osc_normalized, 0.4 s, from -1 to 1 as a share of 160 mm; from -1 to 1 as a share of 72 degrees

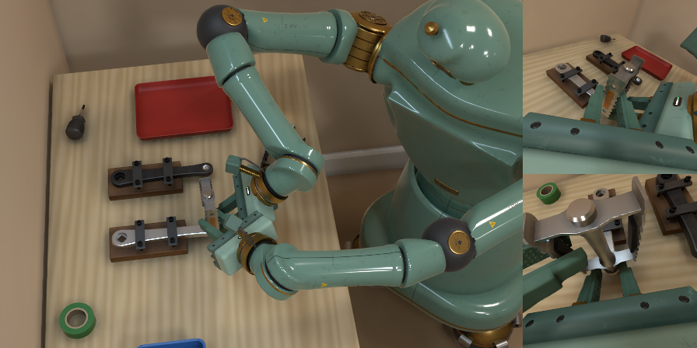R 618 -249 846, 52 -49 -69, -69 -72 0, 27. L 648 -233 905, -18 -91 -37, -98 19 1, 21. Camera 1229 377 2216, -44 -37 -81, -62 78 -2

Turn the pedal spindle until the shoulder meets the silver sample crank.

[-0.016, -0.018, -0.002, -0.004, 0.008, 0.278, 0.51, -0.057, 0.056, 0.010, 0.002, -0.004, 0.104, 0.65]
